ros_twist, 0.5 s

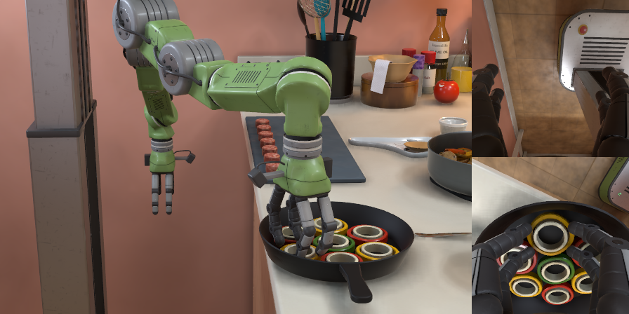R 356 -604 949, 0 0 -100, -43 90 0, 44, tips 18 -30 147, 18 30 146, -18 30 147, -18 -30 147. L 86 283 679, 0 0 -100, 0 -100 0, 126, tips 18 74 147, 18 -74 147, -18 -74 147, -18 74 147. Base. Camera 211 -1710 1455, 4 95 -31, 100 -4 0

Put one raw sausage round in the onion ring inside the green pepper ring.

right_twist: {linear: {x: 0.041, y: 0.053, z: 0.078}, angular: {x: 0.01, y: 0.01, z: -0.02}}
right_gripper: {position: 0.035}
right_thumb: {thumb_x: 0.000, thumb_y: 0.010, thumb_z: 0.000}
right_index: {index_x: 0.000, index_y: -0.010, index_z: 0.000}
right_middle: {middle_x: 0.000, middle_y: -0.011, middle_z: 0.000}
right_ring: {ring_x: 0.000, ring_y: 0.010, ring_z: 0.000}
left_twist: {linear: {x: 0.000, y: 0.000, z: 0.000}, angular: {x: 0.00, y: 0.00, z: 0.00}}
left_gripper: {position: 0.126}
left_thumb: {thumb_x: 0.000, thumb_y: 0.000, thumb_z: 0.000}
left_index: {index_x: 0.000, index_y: 0.000, index_z: 0.000}
left_middle: {middle_x: 0.000, middle_y: 0.000, middle_z: 0.000}
left_ring: {ring_x: 0.000, ring_y: 0.000, ring_z: 0.000}
cmd_vel: {linear: {x: 0.000, y: 0.000}, angular: {z: 0.000}}
